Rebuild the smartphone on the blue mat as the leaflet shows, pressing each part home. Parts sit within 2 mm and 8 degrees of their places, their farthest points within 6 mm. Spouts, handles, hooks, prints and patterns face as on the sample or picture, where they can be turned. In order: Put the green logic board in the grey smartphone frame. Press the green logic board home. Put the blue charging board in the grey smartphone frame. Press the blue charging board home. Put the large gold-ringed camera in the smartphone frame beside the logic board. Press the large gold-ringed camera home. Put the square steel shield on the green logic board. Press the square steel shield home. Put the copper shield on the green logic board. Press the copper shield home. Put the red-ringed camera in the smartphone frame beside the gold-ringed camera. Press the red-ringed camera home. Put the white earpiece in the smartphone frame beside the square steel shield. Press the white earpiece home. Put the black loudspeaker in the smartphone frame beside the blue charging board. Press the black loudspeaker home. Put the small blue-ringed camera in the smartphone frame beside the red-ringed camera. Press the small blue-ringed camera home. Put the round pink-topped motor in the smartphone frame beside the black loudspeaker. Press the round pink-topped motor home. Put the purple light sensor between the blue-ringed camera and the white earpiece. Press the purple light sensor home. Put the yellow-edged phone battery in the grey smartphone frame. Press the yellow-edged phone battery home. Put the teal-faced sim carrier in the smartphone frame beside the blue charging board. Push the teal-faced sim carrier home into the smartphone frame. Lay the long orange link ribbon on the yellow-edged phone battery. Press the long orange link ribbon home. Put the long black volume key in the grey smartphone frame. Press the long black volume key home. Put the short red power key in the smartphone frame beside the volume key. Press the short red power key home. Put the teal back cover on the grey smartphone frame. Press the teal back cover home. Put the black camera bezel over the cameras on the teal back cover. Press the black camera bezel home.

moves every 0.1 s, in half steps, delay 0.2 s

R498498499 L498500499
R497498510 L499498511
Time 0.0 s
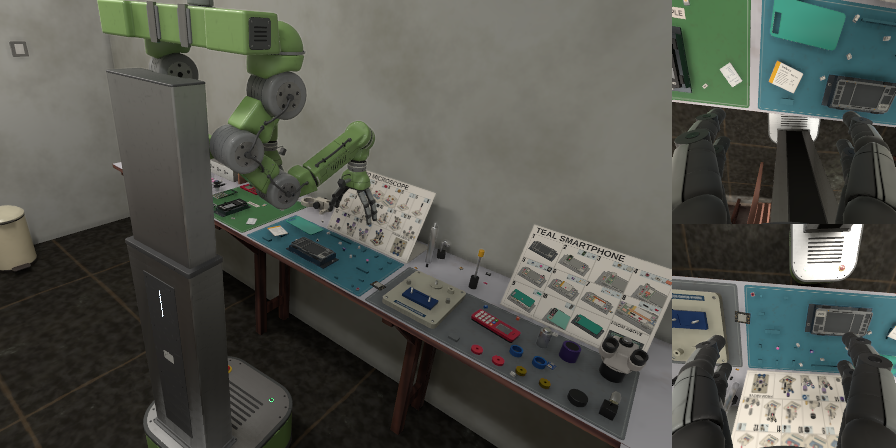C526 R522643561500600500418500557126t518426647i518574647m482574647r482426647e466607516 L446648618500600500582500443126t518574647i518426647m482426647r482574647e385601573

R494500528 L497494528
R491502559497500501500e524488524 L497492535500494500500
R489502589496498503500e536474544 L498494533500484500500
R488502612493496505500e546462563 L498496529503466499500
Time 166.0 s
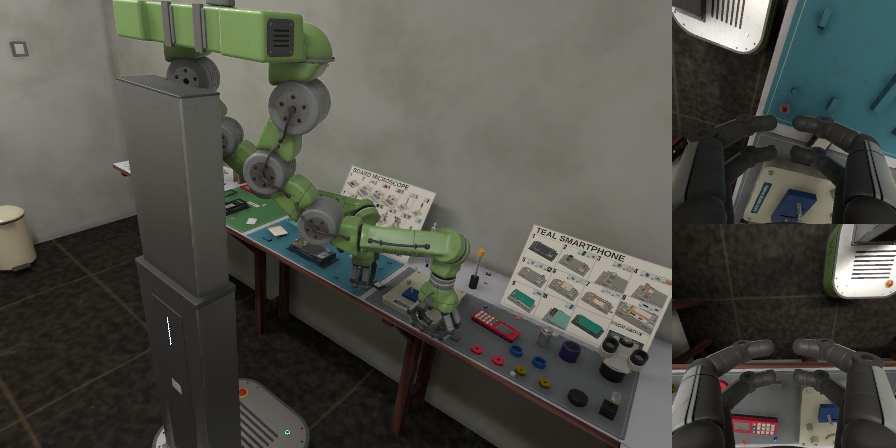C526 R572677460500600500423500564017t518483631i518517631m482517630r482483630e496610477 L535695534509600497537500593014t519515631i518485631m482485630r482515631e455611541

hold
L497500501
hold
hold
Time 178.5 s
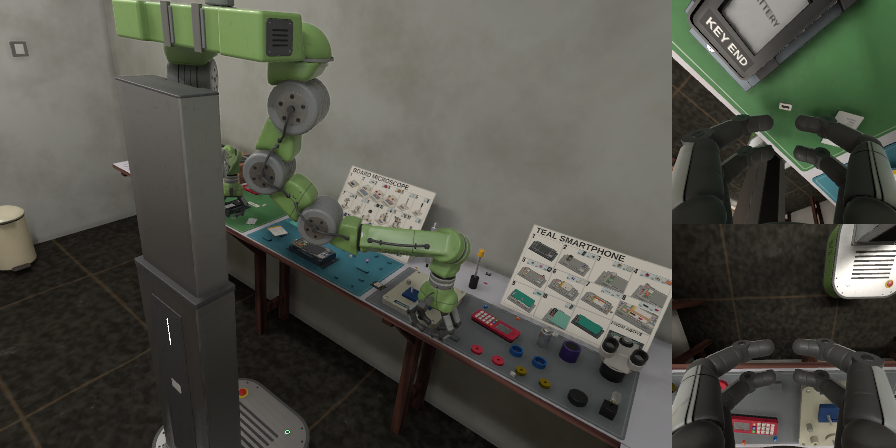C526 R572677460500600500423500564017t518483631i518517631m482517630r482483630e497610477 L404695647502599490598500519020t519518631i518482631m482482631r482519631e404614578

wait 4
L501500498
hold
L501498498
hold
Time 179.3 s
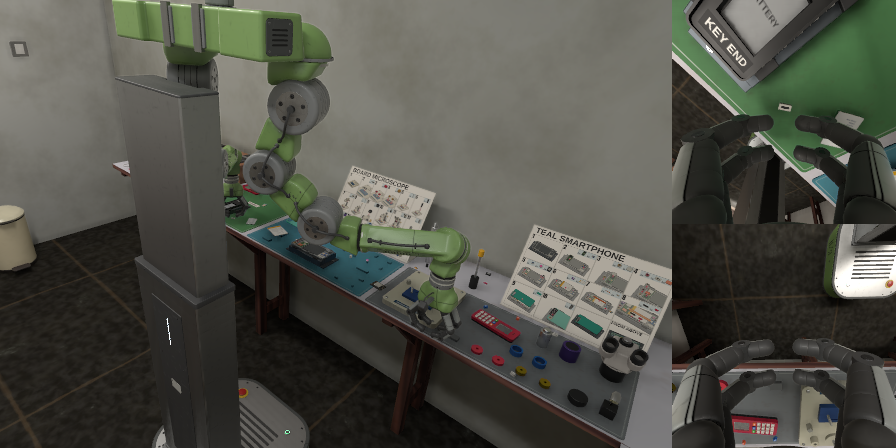C526 R572677460500600500423500564017t518483631i518517631m482517630r482483630e497610477 L404695647502599490598500519020t519518631i518482631m482482631r482519631e405614578

hold
L497506501500506500500
L495514504500510500500
L497520505500510500500
L498522504500508500500
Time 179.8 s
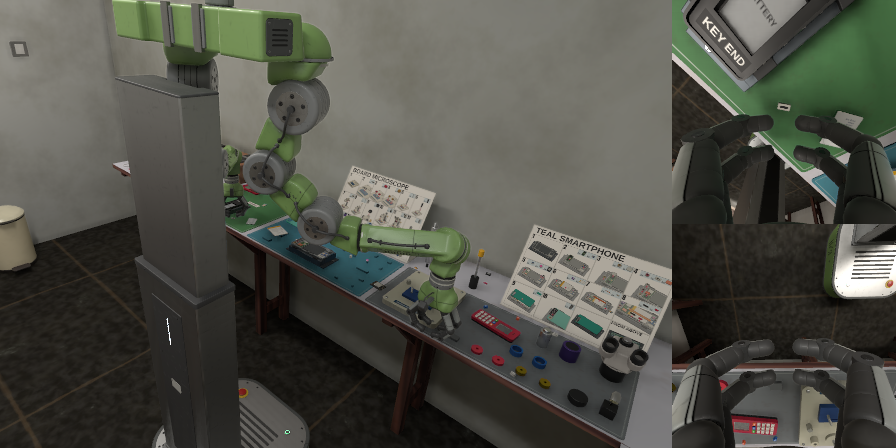C526 R572677460500600500423500564017t518483631i518517631m482517630r482483630e497610477 L404696647502599490598500518020t519518631i518482631m482482631r482519631e405614578

L499518502
L498512499
hold
hold
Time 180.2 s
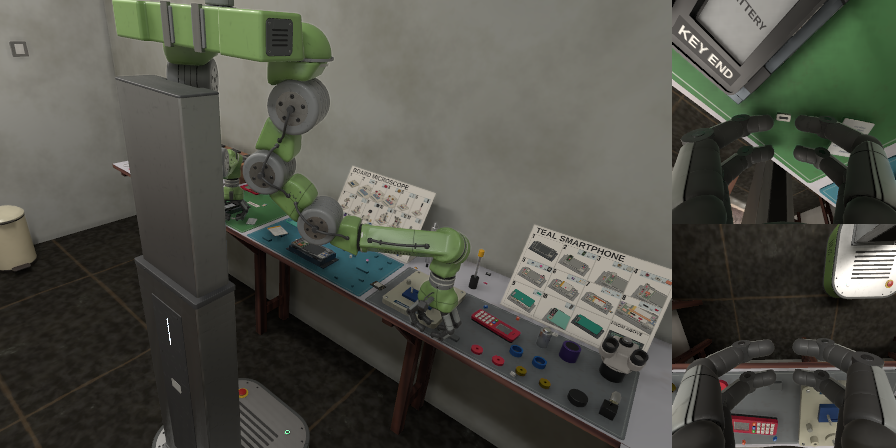C526 R572677460500600500423500564017t518483631i518517631m482517630r482483630e497610477 L403700648501599490599500512020t519518631i518482631m482482631r482519631e405614581

hold
L498500499t500494500i500505500m500505500r500495500
hold
Lt500494500i500505500m500505500r500495500
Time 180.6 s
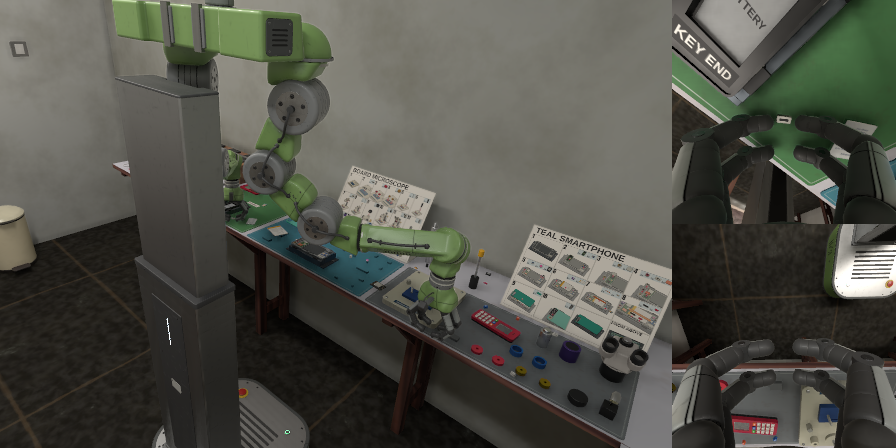C526 R572677460500600500423500564017t518483631i518517631m482517630r482483630e497610477 L403701648501599490599500512020t519518631i518482631m482482631r482519631e405614581

Lt500496500i500505500m500505500r500495500
Li500505500m500505500r500495500
Lt500502499i500500499m500505500r500495500
Li500500499m500505500r500495500
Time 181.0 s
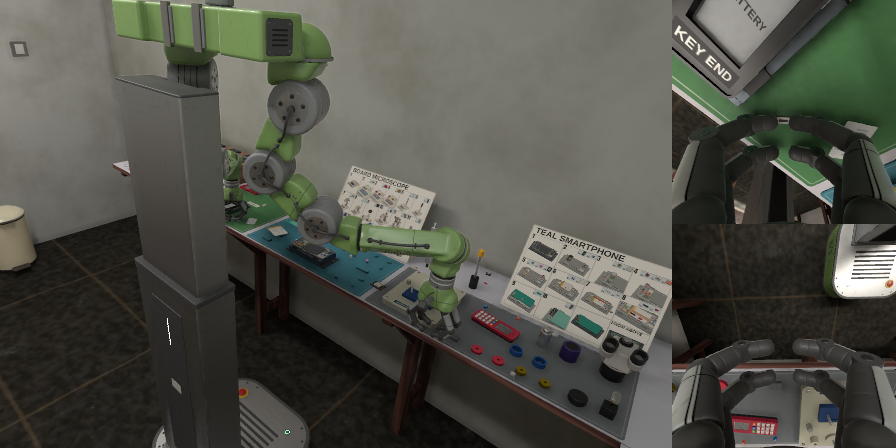C526 R572677460500600500423500564017t518483631i518517631m482517630r482483630e497610477 L403701648501599490599500512010t519512631i518486631m482488631r482512631e404614581

Lm500505500r500495500
Lt500499500i500501500m500501500r500499500
Lt500496499i500505498m500503498r500497498
Lt500497500i500502500m500503499r500497499
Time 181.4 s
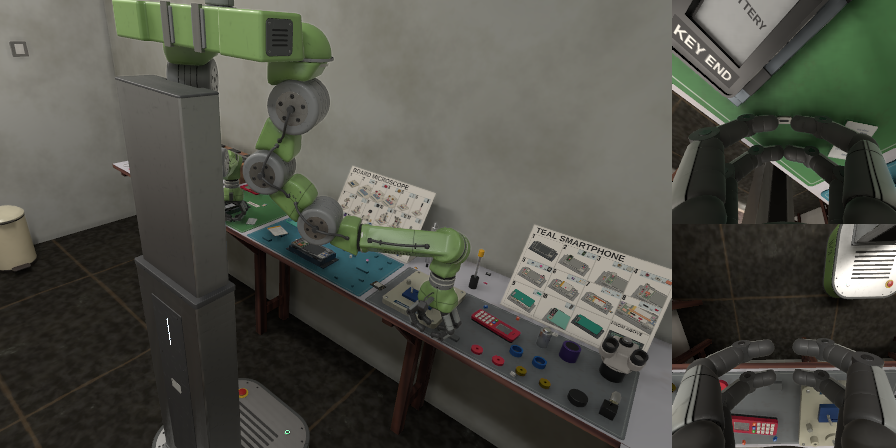C526 R572677460500600500423500564017t518483631i518517631m482517630r482483630e497610477 L403701648501599490599500512011t519513630i518487630m482493631r482507631e404614581

Lt500499500i500501500m500501499r500498499
Lt500497499i500504498m500504498r500496498
Lt500495497i500508496m500507496r500493496
Li500509495m500509495r500491495
Lr500492495
Lt500494496i500510494r500491495
Li500510495
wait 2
L500494500t500494497i500509496r500492496
L501488498t500495497i500508496m500507496r500493496
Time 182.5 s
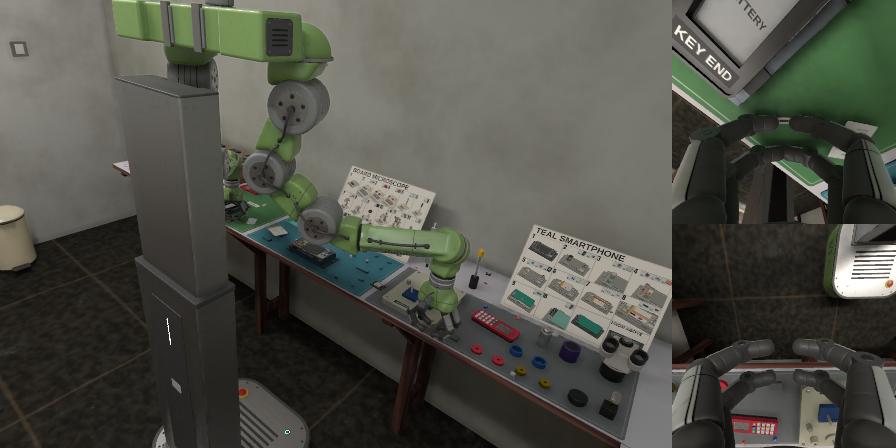C526 R572677460500600500423500564017t518483631i518517631m482517630r482483630e497610477 L403701648501599490599500512009t519512631i518487631m482494630r482506630e404614581

L501480498
L502474496m500506497r500494497
L507460495500502500500i500507496
L516454486500506500500t500496498
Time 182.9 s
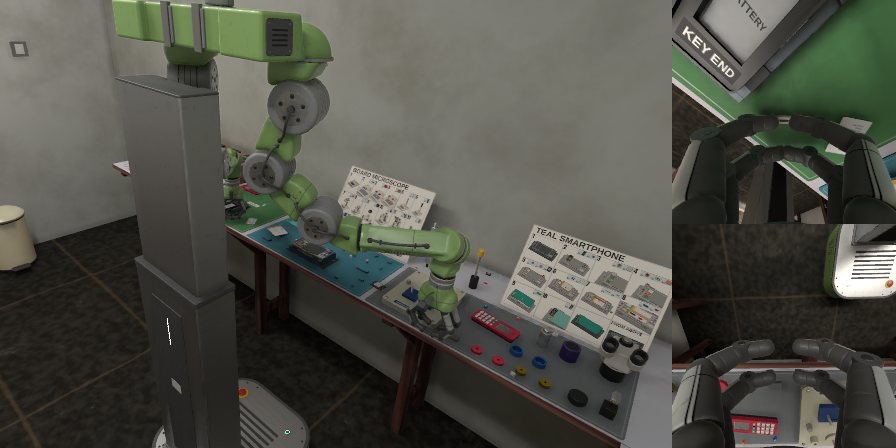C526 R572677460500600500423500564017t518483631i518517631m482517630r482483630e497610477 L404698648501599490599500512009t519512631i518487631m482494630r482506630e405614580

L533454477500512500500
L554462463500516500500
L583474447500524500500
L603484435500532500500
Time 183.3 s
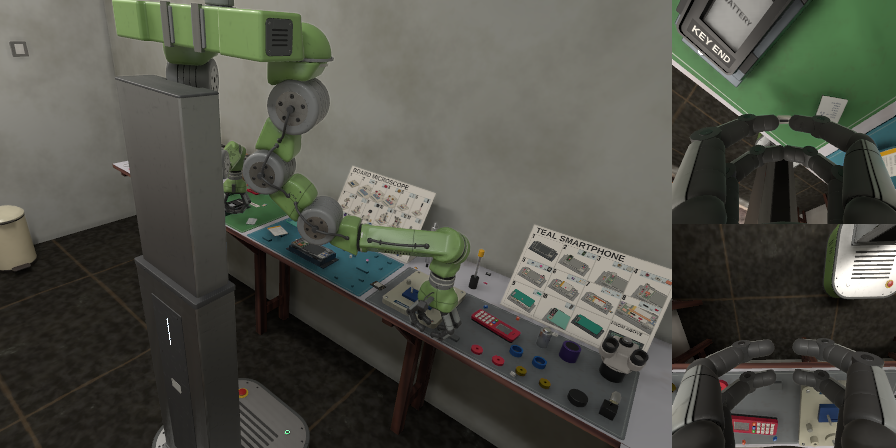C526 R572677460500600500423500564017t518483631i518517631m482517630r482483630e497610477 L409690645501600490600500507009t519512631i518487631m482494630r482506630e406614576

L612492426498538499500
L615496425498542499500
L616498426498544499500
L616500426498544499500
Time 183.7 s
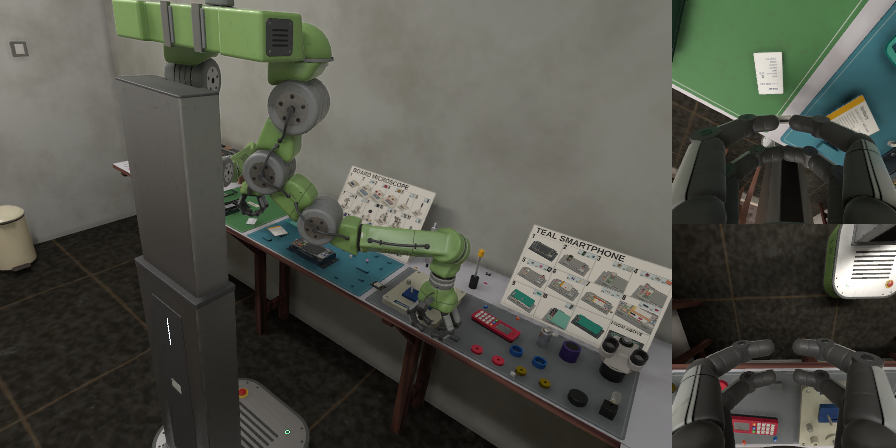C526 R572677460500600500423500564017t518483631i518517631m482517630r482483630e497610477 L430686632498600491599501483009t519512631i518487631m482494630r482506630e410615565

L616500426498544499500
L615500425499542497500
L611498428499536497500
L605498431497530496500
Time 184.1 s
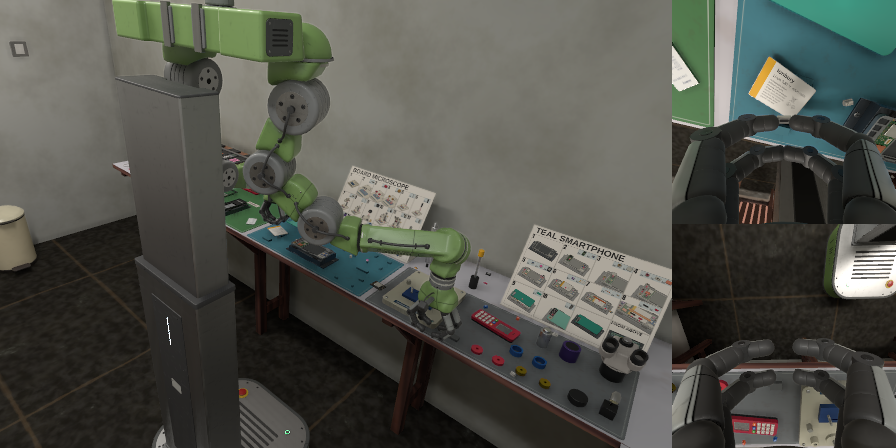C526 R572677460500600500423500564017t518483631i518517631m482517630r482483630e497610477 L454686617494599492589501454009t519512631i518487631m482494630r482506630e414616558

L590500441496524498500
L571506456498516499500
L545520472499508497500
L522530484
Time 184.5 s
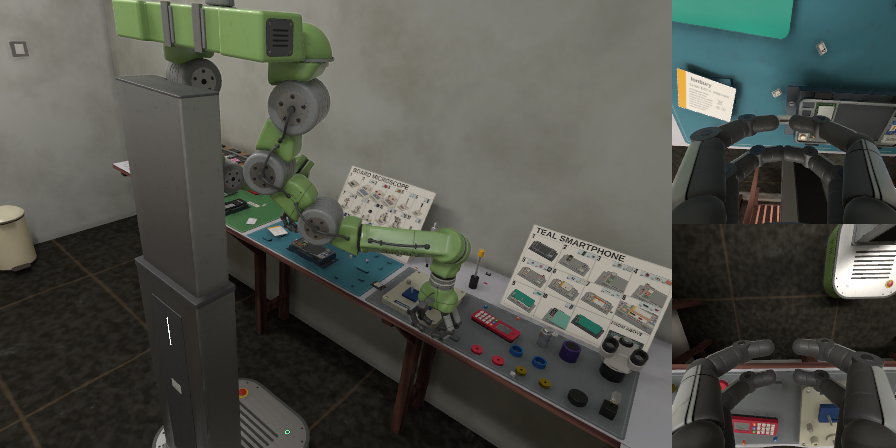C526 R572677460500600500423500564017t518483631i518517631m482517630r482483630e497610477 L474686604493599492578501437009t519512631i518487631m482494630r482506630e420616558

L508526493
L501516498
L497508501
L497506501
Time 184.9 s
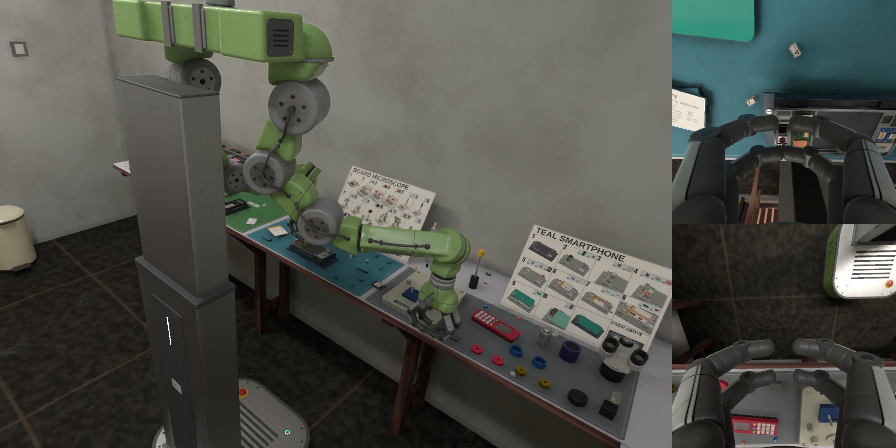C526 R572677460500600500423500564017t518483631i518517631m482517630r482483630e497610477 L479691601493599492576500435009t519512631i518487631m482494630r482506630e423616558

hold
hold
hold
hold
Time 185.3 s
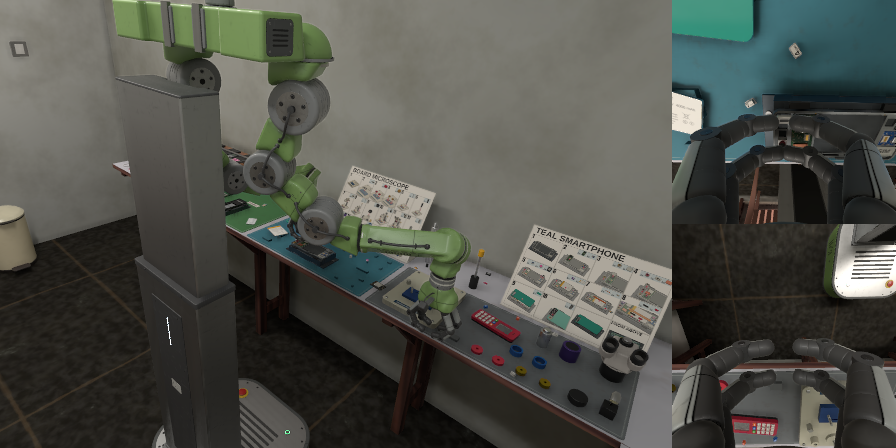C526 R572677460500600500423500564017t518483631i518517631m482517630r482483630e497610477 L479692601494599492576500435009t519512631i518487631m482494630r482506630e423617558

hold
hold
hold
L497500501
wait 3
L496502500t500495497i501506497m500505497r500495497
L494504499500498500500
L494506499
L498504499
L500504500
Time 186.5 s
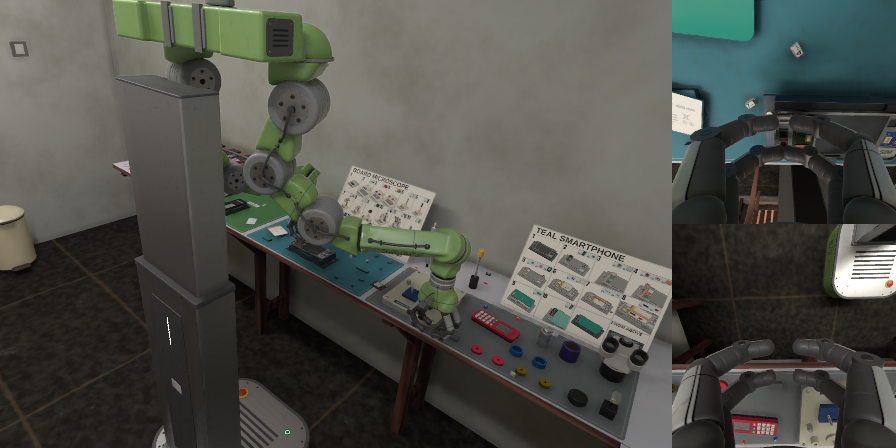C526 R572677460500600500423500564017t518483631i518517631m482517630r482483630e497610477 L478693601494599492577500436009t519512631i518487631m482494630r482506630e423617558

hold
hold
hold
hold
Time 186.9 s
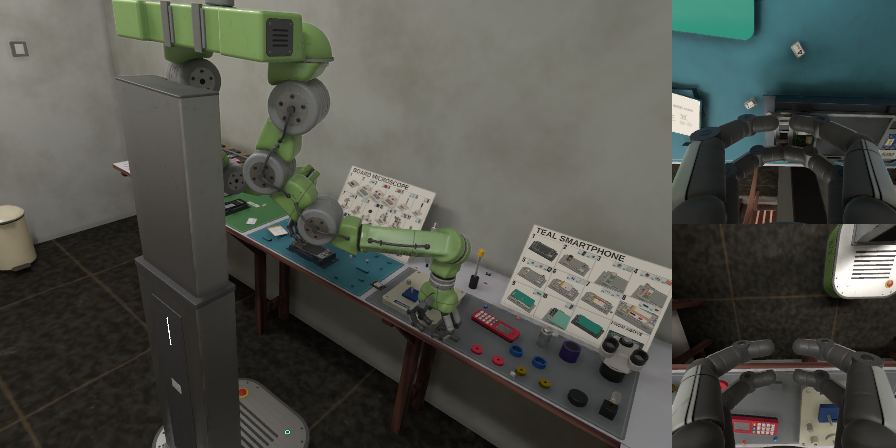C526 R572677460500600500423500564017t518483631i518517631m482517630r482483630e497610477 L478694601494600492577500436009t519512631i518487631m482494630r482506630e423617558

hold
hold
L498500499
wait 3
L498502499
hold
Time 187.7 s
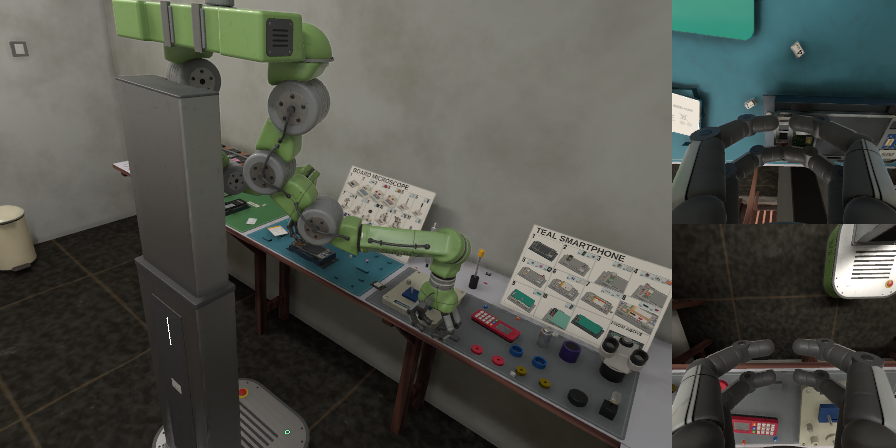C526 R572677460500600500423500564017t518483631i518517631m482517630r482483630e497610477 L478694601494600492577500436009t519512631i518487631m482494630r482506630e423617558

hold
Lt500498499i500503499m500503499r500497499
Lt500500501i500501500m500501500r500499500
Lt500501500i500499500m500499500r500501500
Lt500502500i500498500m500498499r500502499
L498498499t500503500i500497500m500498499r500502499
L498494499t500504501i500496501m500497500r500503500
L498492499t500505500i500496500m500497500r500503500
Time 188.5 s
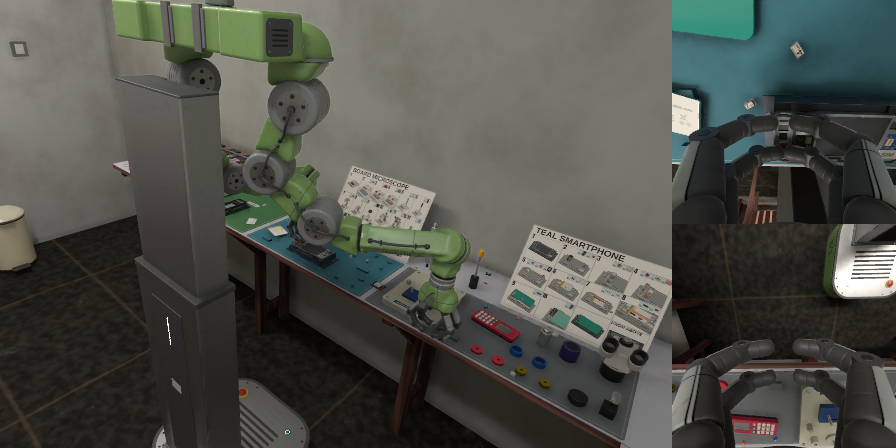C526 R572677460500600500423500564017t518483631i518517631m482517630r482483630e497610477 L478694601494600492577500436010t519512631i518486630m482493631r482507631e423617558

Lt500502500i500499500m500494500r500506500
Lt500500499i500501500
L496500500t500498500i500503500m500496500
Li500502500
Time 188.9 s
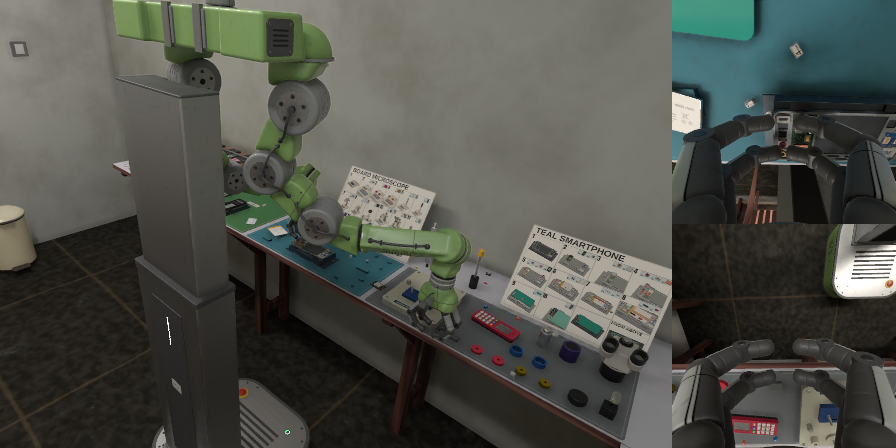C526 R572677460500600500423500564017t518483631i518517631m482517630r482483630e497610477 L479693601494599492577500436018t519517631i518483630m482489630r482511630e423617558

L496502500
L497504501
hold
L497502501
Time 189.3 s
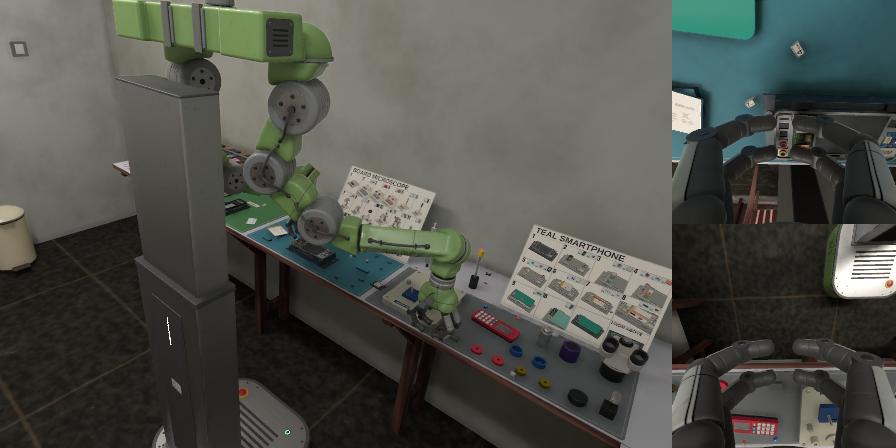C526 R572677460500600500423500564017t518483631i518517631m482517630r482483630e497610477 L478693601494599492577500436014t519515631i518485630m482486630r482515630e423617558

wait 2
Lt500497500i500502500m500503500r500497500
Lt500495500i500505500m500505500r500495500
Li500502500
Lt500501500i500499500m500505500r500495500
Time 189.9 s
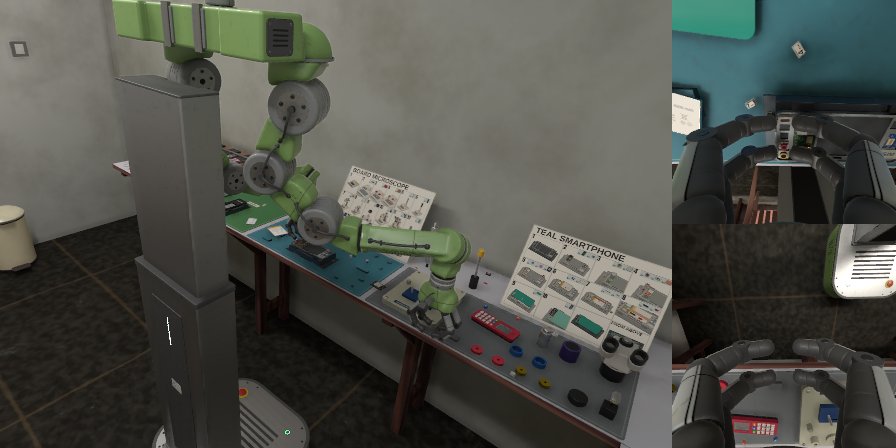C526 R572677460500600500423500564017t518483631i518517631m482517630r482483630e497610477 L478694601494599492577500436013t519514631i518485630m482486630r482514630e423617558

L498500499i500499500m500505500r500495500
Lm500505500r500495500
Lt500499500i500501500m500501500r500499500
Lt500496499i500505498m500503498r500497498
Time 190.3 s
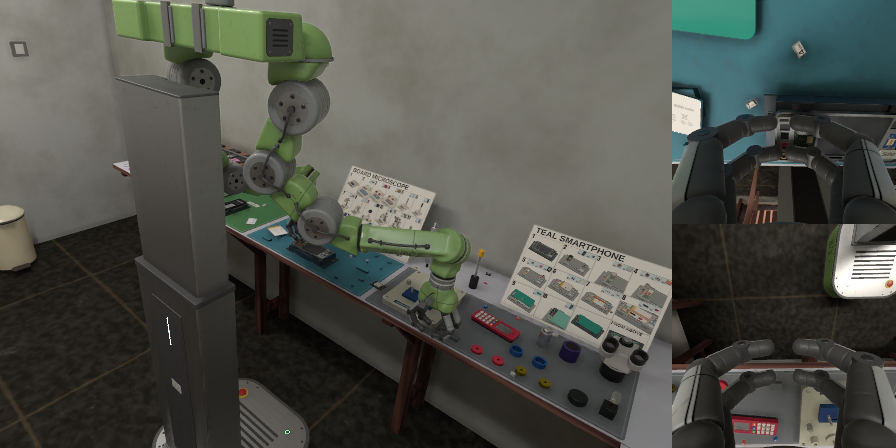C526 R572677460500600500423500564017t518483631i518517631m482517630r482483630e497610477 L478694601494599492577500436012t519513631i518485631m482492631r482508631e423617558

Lt500496498i500506497m500504497r500496497
Lt500496498i500507497m500505497r500495497
Lt500495497i500507497m500505497r500495497
Lm500506497r500494497
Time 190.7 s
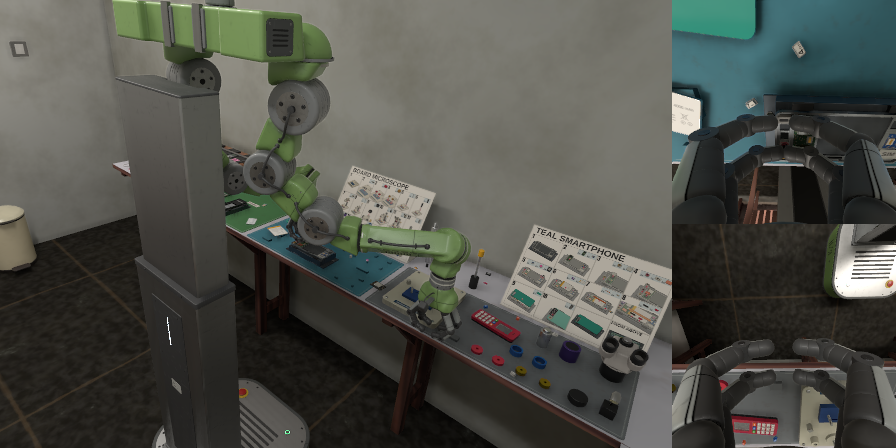C526 R572677460500600500423500564017t518483631i518517631m482517630r482483630e497610477 L478694601494599492577500436009t519512631i518487630m482494630r482507630e423617558

Lt500494496i500508496m500507496r500493496
Li500509496
hold
hold
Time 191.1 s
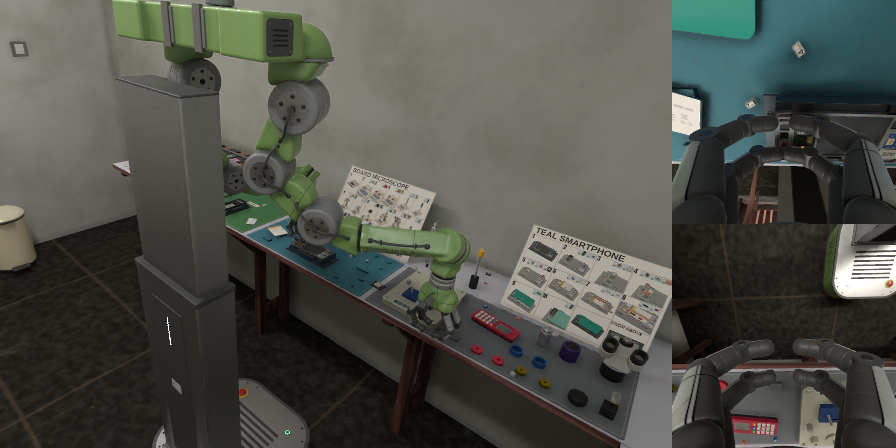C526 R572677460500600500423500564017t518483631i518517631m482517630r482483630e497610477 L478694601494599492577500436009t519512631i518487630m482494630r482506630e423617558

hold
L498498499
hold
L499498497
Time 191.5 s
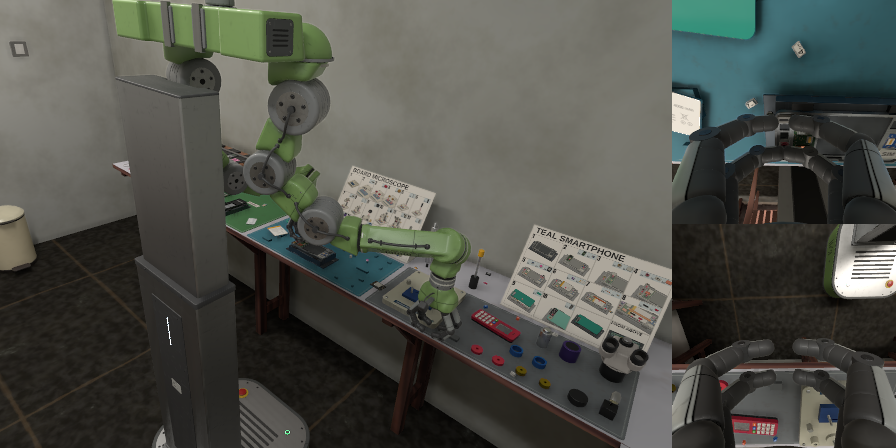C526 R572677460500600500423500564017t518483631i518517631m482517630r482483630e497610477 L478694601494599492577500436009t519512631i518487630m482494630r482506630e423617558

L499500497
hold
hold
hold
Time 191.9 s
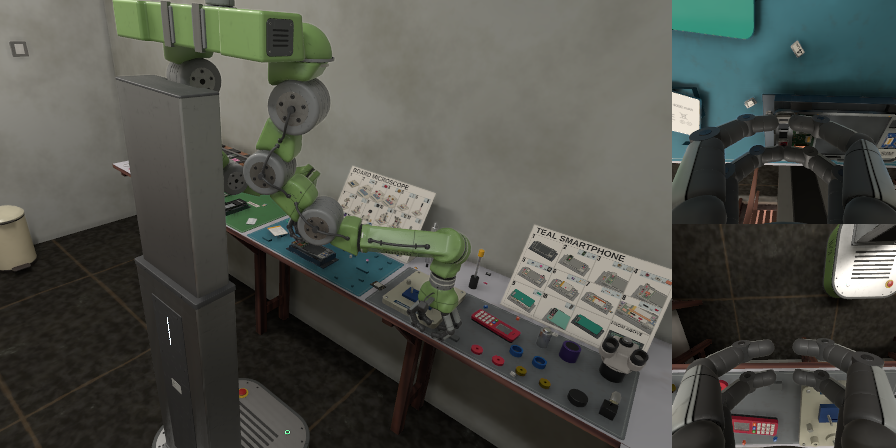C526 R572677460500600500423500564017t518483631i518517631m482517630r482483630e497610477 L478694601494599492577500436009t519512631i518486631m482494630r482506630e423617558

L498500499t500497499i500505498m500504498r500496498
L498502499t500499500i500501500m500501500r500499500
Lt500501500i500499500m500499500r500501500
L496500498t500502500i500498500m500498500r500502500
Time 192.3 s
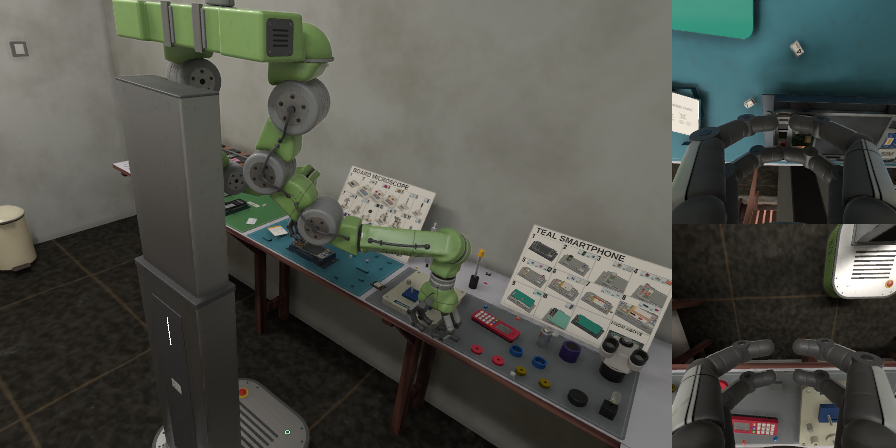C526 R572677460500600500423500564017t518483631i518517631m482517630r482483630e497610477 L478694601494599492577500436009t519512631i518487631m482494630r482506630e423617558

L496496498t500503499i500497500m500498499r500502499
L497494501t500504500i500496501m500497500r500503500
Li500496500m500494500r500506500
Li500499500m500493500r500506500
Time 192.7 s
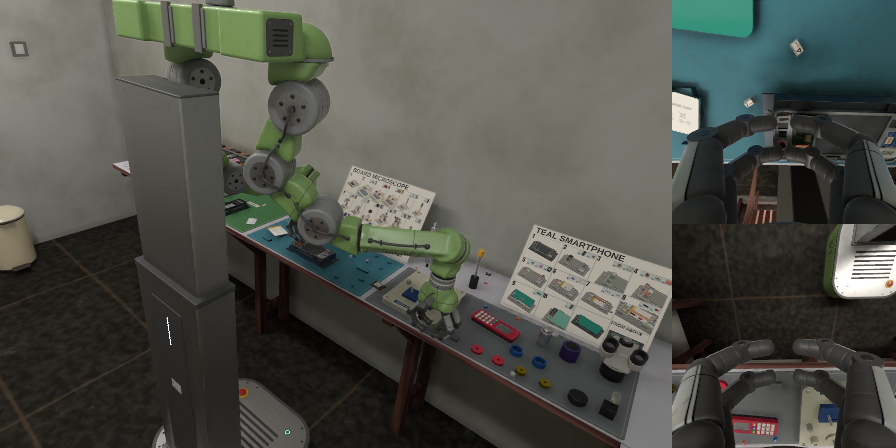C526 R572677460500600500423500564017t518483631i518517631m482517630r482483630e497610477 L478693601494599492577500436013t519514630i518485631m482492630r482508630e423617558

L498498499i500502499m500495500r500505500
Lt499500500i500502500m500497501
Lt499495500i500503500m500502501r500498501
L498502499t500494500i500505500m500504501r500496501
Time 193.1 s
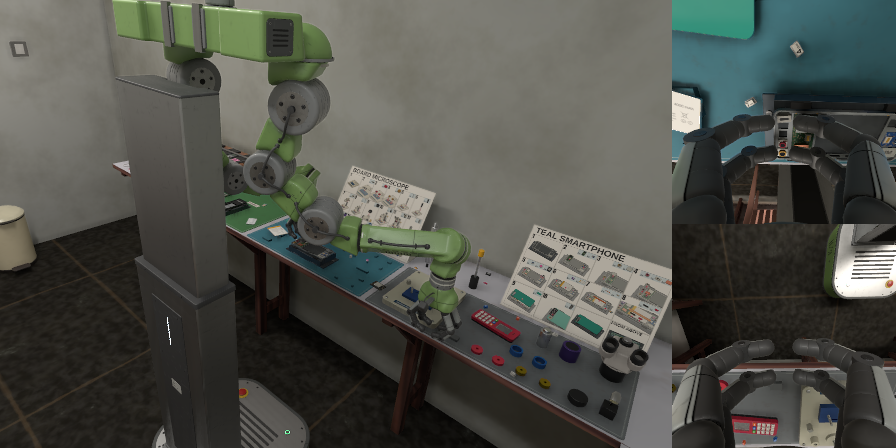C526 R572677460500600500423500564017t518483631i518517631m482517630r482483630e497610477 L478693601494599492577500436017t519516631i518483630m482486630r482514630e423617558

L497504501i500505500m500505500
Lt500496500i500505500m500505500r500495500
Lt500497500i500505500m500505500r500495500
L498500499t500497500i500505500m500505500r500495500
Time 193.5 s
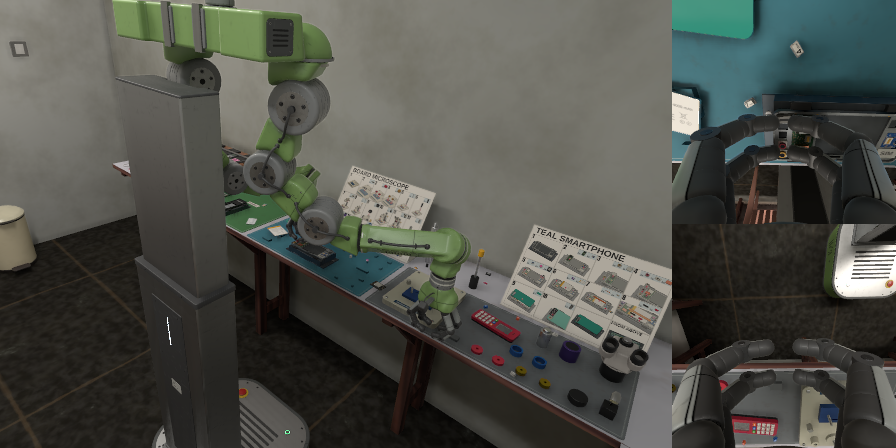C526 R572677460500600500423500564017t518483631i518517631m482517630r482483630e497610477 L478693601494599492577500436006t519510630i518488630m482489631r482511631e423617558

Lt500497500i500505500m500505500r500495500
Lt500496500i500505500
Lt500499499i500501499m500503498r500497498
Lt500497498i500505498m500507496r500493496
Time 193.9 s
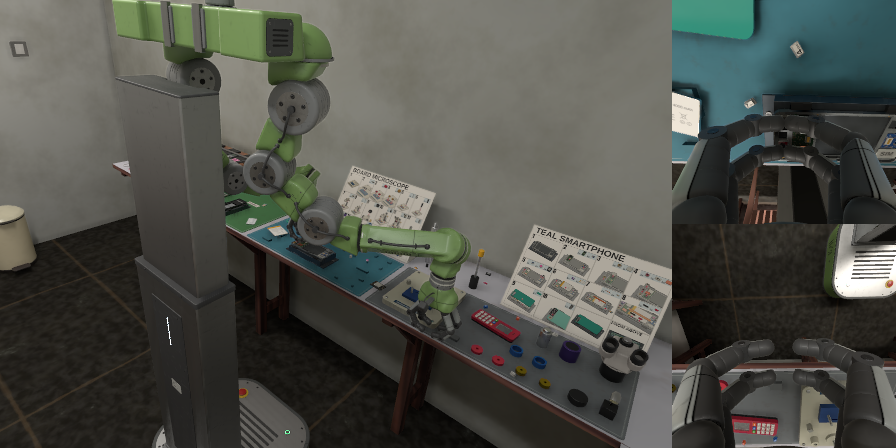C526 R572677460500600500423500564017t518483631i518517631m482517630r482483630e497610477 L478693601494599492577500436000t519507631i518493630m482493632r482507632e423617558

L496502500t500495496i500508495m500510493r500490493
L497502501500502500500m500510494r500490494
L498502499500510500500
L498502499500516500500
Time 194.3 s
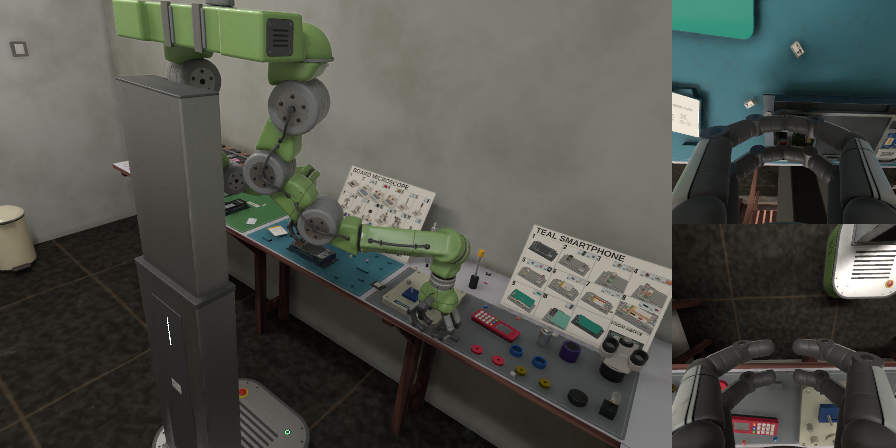C526 R572677460500600500423500564017t518483631i518517631m482517630r482483630e497610477 L478694601494599492577500436000t519506630i518495630m482494631r482506631e423617558

L496502498500510500500
L496502498500500500500
L496502498500494500500
hold
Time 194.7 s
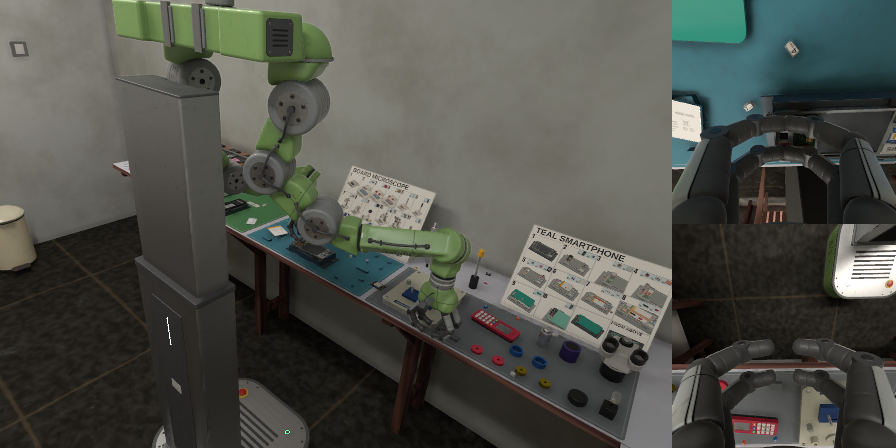C526 R572677460500600500423500564017t518483631i518517631m482517630r482483630e497610477 L478694601493600493572500431000t519506629i518495629m482494631r482506631e423617558

hold
L496498498495494504500
L496492495492490507500t500499499i500503498m500505496r500495496
L496492498493492505500t500506501i500495501m500496499r500504499
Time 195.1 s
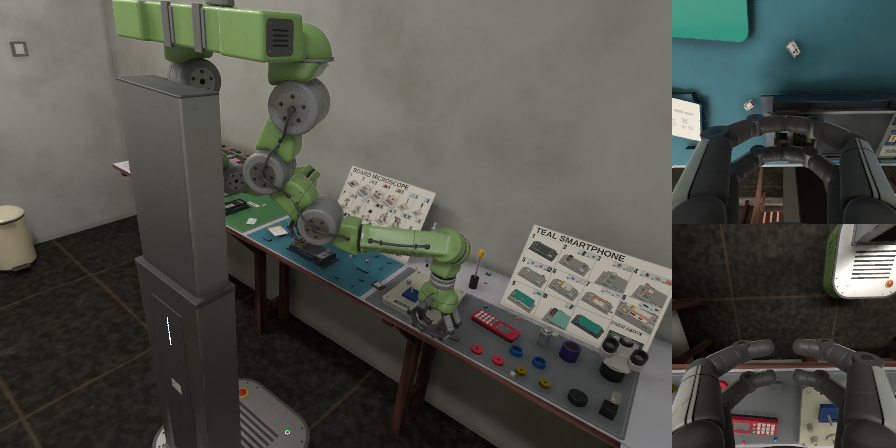C526 R572677460500600500423500564017t518483631i518517631m482517630r482483630e497610477 L478694601493600493574500432000t519506629i518495629m482494631r482506631e423617558

L498492499t500510501i500489501m500489500r500510500
L496496498499500502500t500510501i500489501r500511500
L496498498
Lt500502500
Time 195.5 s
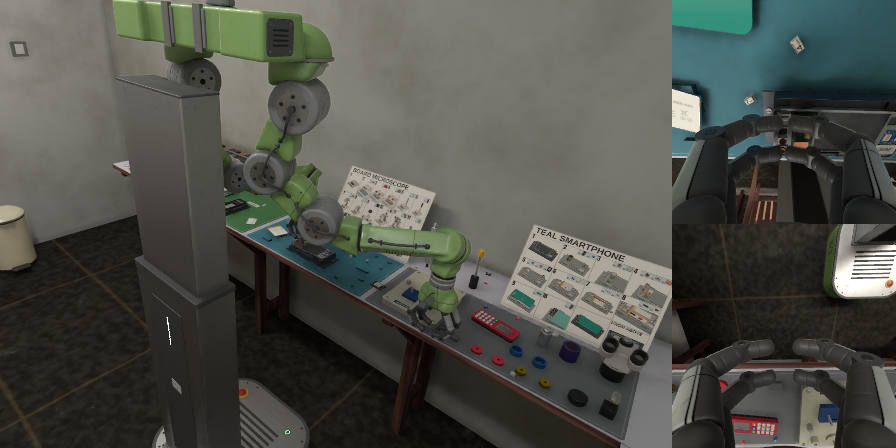C526 R572677460500600500423500564017t518483631i518517631m482517630r482483630e497610477 L478693600491599488577500436008t519513630i518489630m482489630r482511630e425616560

hold
Lm500499500
hold
Lt500496500i500503500m500503500r500498500
Lt500494500i500505500m500505500r500495500
Lt500495500m500505500
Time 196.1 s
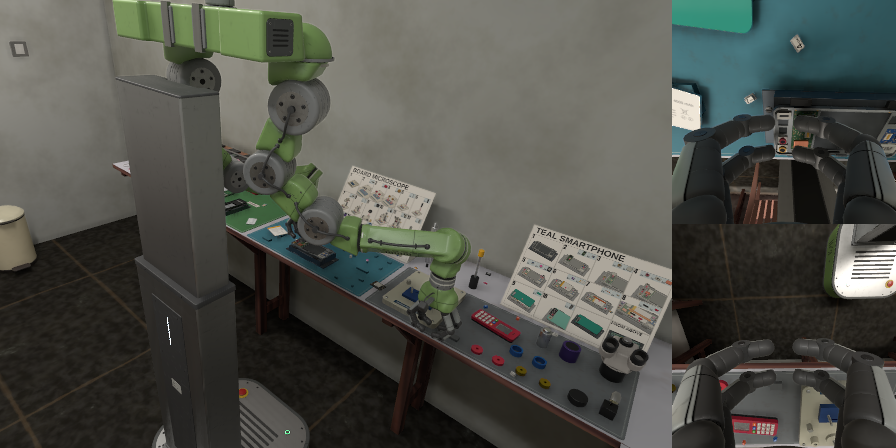C526 R572677460500600500423500564017t518483631i518517631m482517630r482483630e497610477 L478693600490599488577500436017t519517631i518483630m482483631r482517630e425616560

Lt500496500i500505500m500505500r500495500
Lt500497500i500505500m500505500r500495500
Lt500497500i500505500m500505500r500495500
Lt500497500i500505500m500505500r500495500
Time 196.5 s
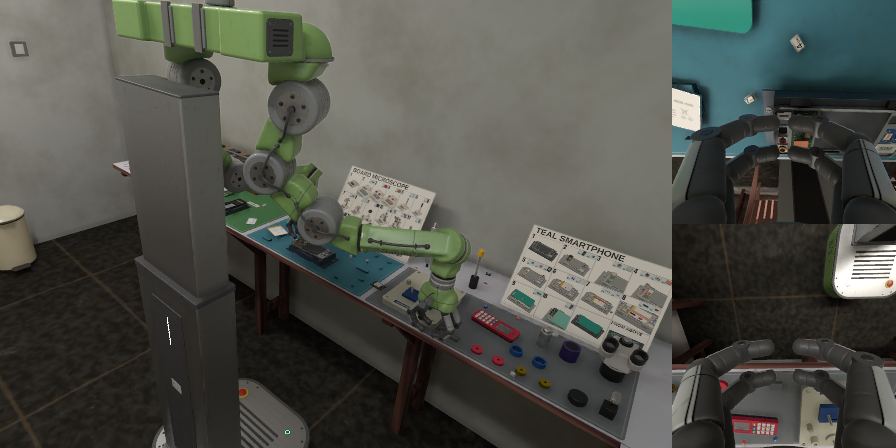C526 R572677460500600500423500564017t518483631i518517631m482517630r482483630e497610477 L478693600490599488577500436006t519511631i518489631m482489631r482512630e425616560

Lt500496500i500505500m500505500r500495500
Lt500496500r500496500
L498500499t500499499i500502499m500503498r500498499
Lt500498498i500504497m500505497r500496497
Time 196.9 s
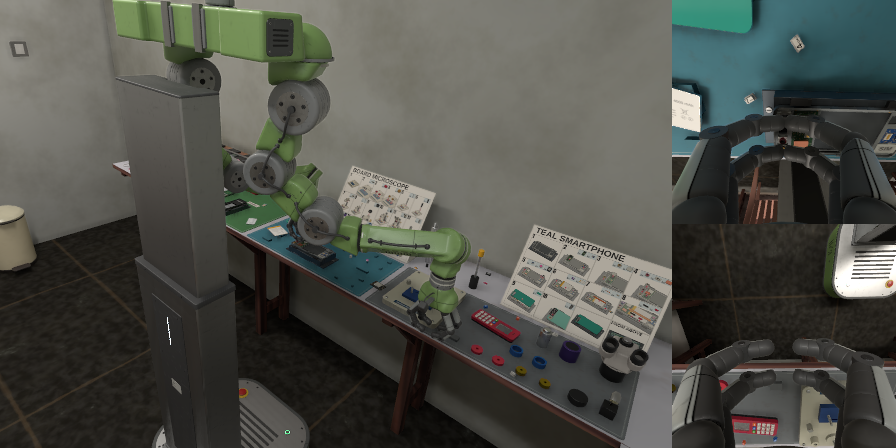C526 R572677460500600500423500564017t518483631i518517631m482517630r482483630e497610477 L478693600490599488577500436000t519507631i518493631m482494631r482507631e425616560

Li500505497
L497500501r500496498
L497504501
L497508501
L496518498497500501500m500504498
L495528497496500503500t500495497i500508496m500508495r500492496
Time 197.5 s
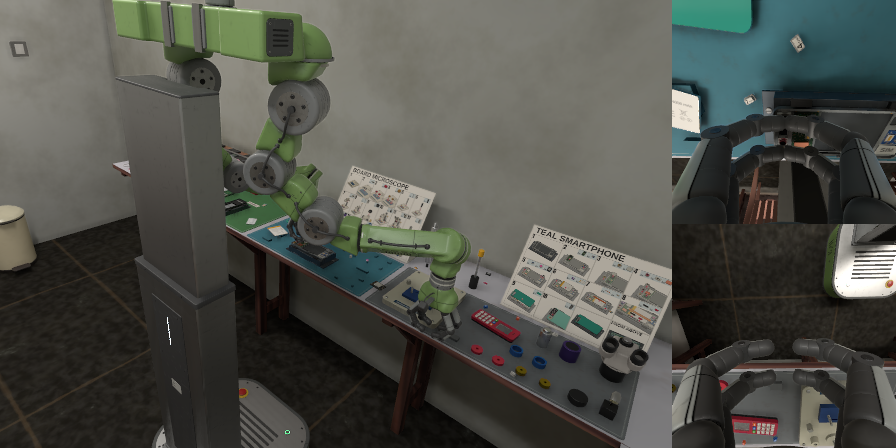C526 R572677460500600500423500564017t518483631i518517631m482517630r482483630e497610477 L478693600490599488577500436000t519507630i518495630m482494631r482507630e425616560

L493526496495500504500t500493496i500512494m500513492r500487493
Lt500492497r500487492
L493524496
hold
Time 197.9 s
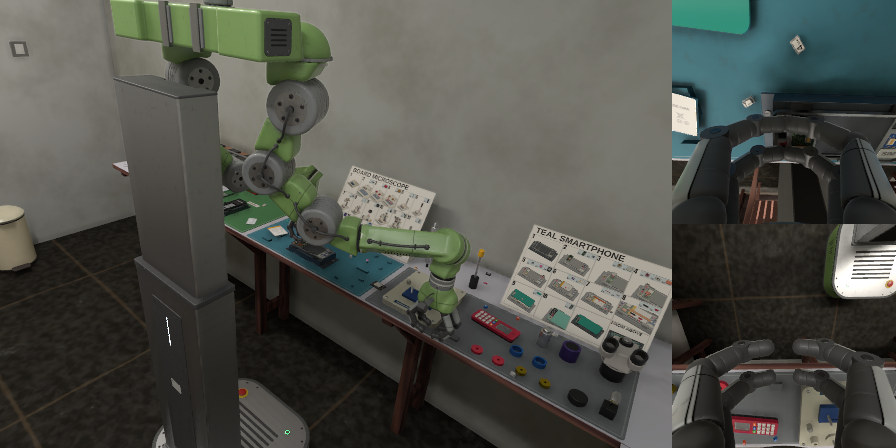C526 R572677460500600500423500563017t518483631i518517631m482517630r482483630e497610477 L478694600490599488577500436000t519506628i518495628m482495630r482506630e427616561

L491520495t500493498
L489496499t500497499i500506498m500507495r500493495
L479470505496498503500t500505502i500496501m500497499r500503499
L446456526497492501500t500511502i500489501m500489500r500510500
